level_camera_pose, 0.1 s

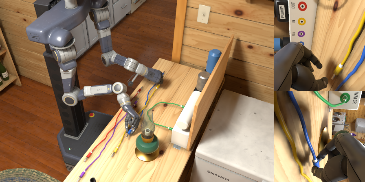R -45 1207 979, -26 66 -70, 94 0 -35, 3, tips 15 33 124, 16 58 126, 7 44 64, -10 42 57, -22 41 52. L 125 1180 1352, 37 74 56, -83 0 55, 11, tips 15 -28 124, 15 -66 125, 7 -43 74, -10 -40 66, -22 -39 60. Base. Camera 1235, 0 68 73, 100 1 0
R489802495474566430594500465003t500500500i500500500m500500500r500500500l500500500 L531795588537574556417500555011t500500500i500500500m500500500r500500500l500500500 B500500500

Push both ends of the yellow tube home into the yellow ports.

R490805494475566430594500466000t501507498i501492497m500501499l501499501 Lt500501500r500500499
